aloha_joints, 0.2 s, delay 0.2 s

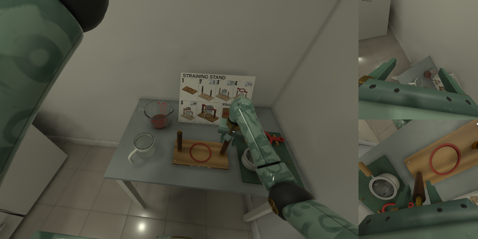R joints 38 5 -20 77 67 -137 86, 514 -175 137, 1 -2 -100, 26 97 -1, 40. L joints 122 -23 64 138 50 125 -108, 309 456 572, 68 28 -67, 64 -67 37, 110. Torso joints 408. Base. Head 6 47. Camera 123 8 684, 68 7 -73, 10 -100 0
[2.123, -0.394, 1.110, 2.407, 0.865, 2.175, -1.890, 1.00, 0.664, 0.086, -0.352, 1.347, 1.163, -2.394, 1.500, 0.36, 0.408, 0.000, 0.000, 0.000, 0.100, 0.820]

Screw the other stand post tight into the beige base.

[2.123, -0.394, 1.110, 2.407, 0.865, 2.175, -1.890, 1.00, 0.709, 0.185, -0.497, 1.347, 1.281, -2.319, 0.686, 0.36, 0.408, 0.000, 0.000, 0.000, 0.100, 0.820]
